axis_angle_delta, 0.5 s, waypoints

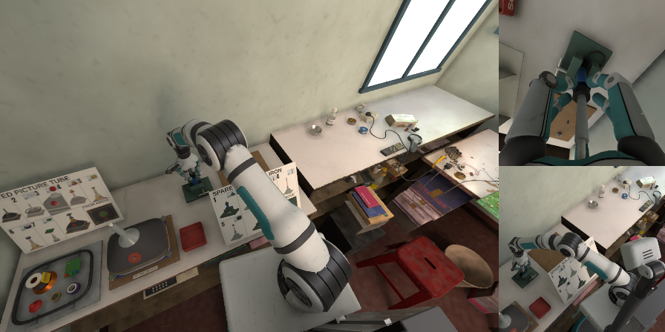R 663 295 156, 0 0 -100, 95 -31 0, 37, tips 0 -26 146, 25 -8 147, 16 22 147, -15 21 147, -25 -8 146. Base. Camera 17 168 942, 61 -17 -77, -27 -96 0

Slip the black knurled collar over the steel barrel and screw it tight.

position: 0.0 -0.1 0.0; rotation: 0.00 0.00 1.00 58.8; gripper: 3.7; thumb: 0.0 0.0 0.0; index: 0.1 0.0 0.0; middle: 0.0 0.1 0.0; ring: 0.0 0.0 0.0; little: 0.1 0.1 0.0
